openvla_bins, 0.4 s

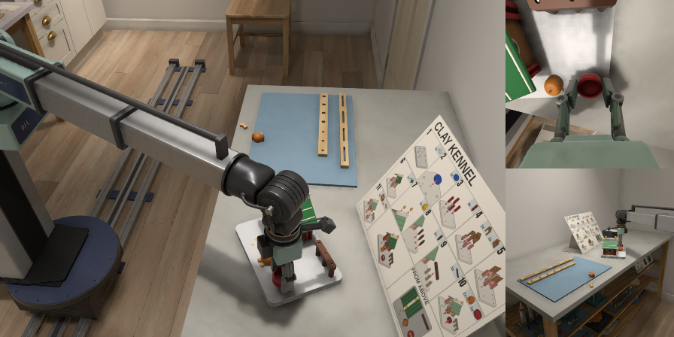R 61 220 930, 4 75 66, 34 61 -71, 41. Camera 826, -4 -75 -66

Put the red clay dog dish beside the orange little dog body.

128 131 131 128 128 128 93
